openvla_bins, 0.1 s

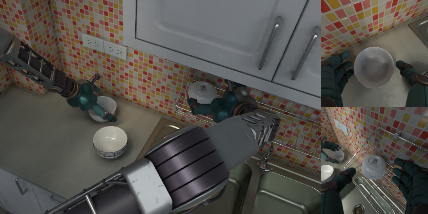R 199 -42 1173, -25 -27 93, 94 -29 17, 134, tips 0 -83 232, 37 80 235, 0 80 235, -37 80 235. L -290 -3 1497, 36 29 89, 64 62 -46, 161, tips 0 94 232, 37 -98 235, 0 -96 235, -37 -93 235. Camera 1156, 8 -70 -71

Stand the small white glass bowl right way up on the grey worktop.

127 127 131 128 128 128 171 128 128 128 128 128 128 128 128 128 128 128 128 128 128 128 128 128 128 204 128 128 128 128 128 128 128 128 128 128 128 128
